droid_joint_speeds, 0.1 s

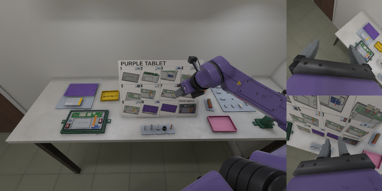R joints 129 103 69 138 49 100 5, 423 -366 193, 51 0 -86, 0 -100 -1, 26. L joints 153 88 66 121 45 116 5, 460 410 353, 62 16 -77, 24 -97 0, 94. Torso joints 683. Base. Head -26 46. Camera 123 -35 601, 63 -30 -72, -43 -90 0

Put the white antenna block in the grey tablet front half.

[-0.22, 0.46, 0.41, -0.26, -0.03, 0.21, -0.62, 0.72, 0.01, -0.03, 0.01, -0.03, 0.01, 0.02, -0.01, 0.00, -0.012, 0.000, 0.000, 0.00, 0.00, 0.00]
